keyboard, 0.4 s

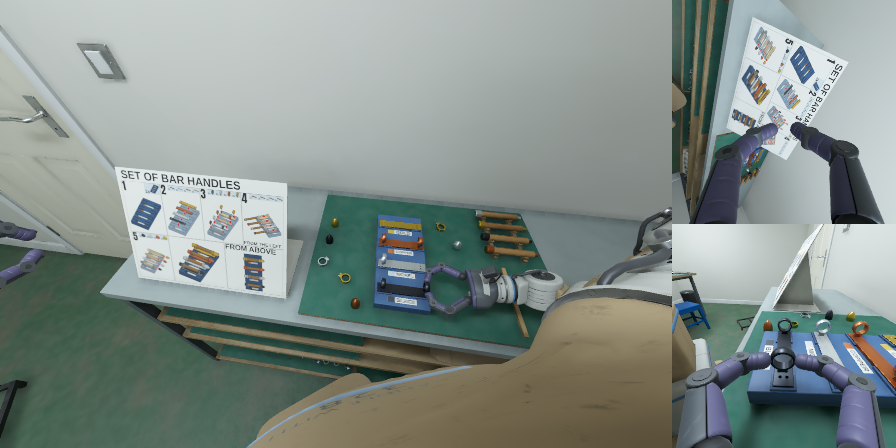R 209 536 270, -96 23 14, 14 0 99, 24, tips 0 -22 130, 0 19 131. L -439 281 204, 22 67 71, -33 -64 70, 14, tips 0 16 146, 0 -15 147. Base. Head -26 49. Camera 1411, 0 75 66, 100 0 0

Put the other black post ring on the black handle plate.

R> d1 f2 x14 thumb 0 -2 1 index 0 4 2 L> x1
